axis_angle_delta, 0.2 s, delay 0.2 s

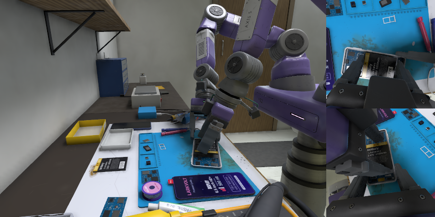R 437 82 27, 17 65 -74, 97 -26 0, 67. L 455 128 33, 39 -11 -91, -26 -96 0, 79. Camera 605 642 284, -7 -96 -28, -100 8 -2

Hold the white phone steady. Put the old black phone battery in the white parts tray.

right position: 0.0 0.0 -0.4; rotation: -0.98 0.04 -0.19 0.3; gripper: 6.7
left position: 0.3 0.9 2.1; gripper: 6.9
